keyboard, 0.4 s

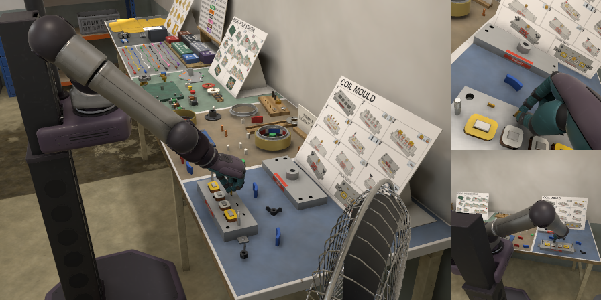R -11 651 1028, 1 98 18, 97 -5 22, 0, tips 15 42 124, 16 55 126, 6 45 66, -10 42 59, -21 41 53. Base. Camera 706, -2 46 89, 100 4 0

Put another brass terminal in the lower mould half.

> f1 w3 k8 l3
